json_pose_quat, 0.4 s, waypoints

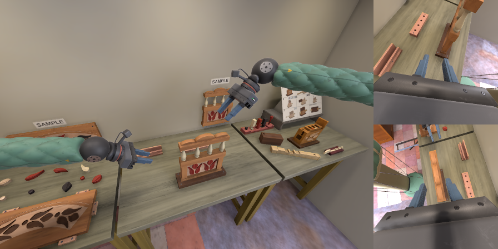R 599 -225 396, -11 65 -75, 98 17 0, 49. L 573 109 209, 27 -73 -63, -94 -34 -1, 35. Camera 148 -12 687, 80 -10 -59, -13 -99 0
{"right": {"position": [0.599, -0.225, 0.396], "rotation": [0.269, -0.601, -0.717, -0.226], "gripper": 0.049}, "left": {"position": [0.573, 0.109, 0.209], "rotation": [0.242, 0.738, -0.521, 0.354], "gripper": 0.035}}

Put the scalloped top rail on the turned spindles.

{"done": true}
